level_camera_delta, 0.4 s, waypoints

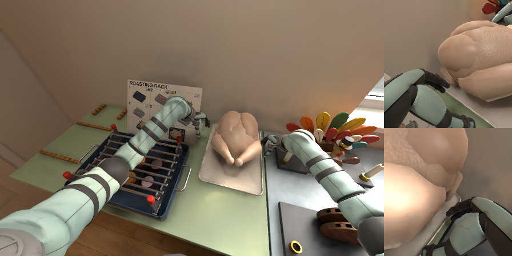R 324 573 450, -20 98 3, 16 0 99, 66, tips 21 2 104, 18 80 106, 3 81 105. L 33 475 489, 16 98 -11, -61 1 -79, 66, tips 21 -2 105, 18 -81 105, 4 -81 105. Base. Head 16 37. Camera 627, -2 68 73, 100 3 0

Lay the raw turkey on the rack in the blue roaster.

R500500500500500500499t500500500i500500500m500500500 L524563538498474499499t500500500i500500500m500500500
